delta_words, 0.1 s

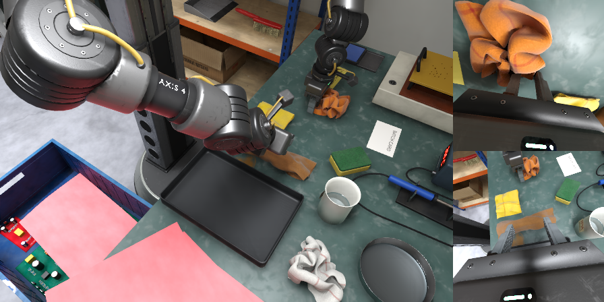R 116 565 486, 40 71 58, 82 0 -57, 60. L 282 726 745, 0 100 0, -57 0 -82, 29. Base. Camera 741, 0 79 61, 100 0 0

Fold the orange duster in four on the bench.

R right 0 L right 0 close 5 B500500500
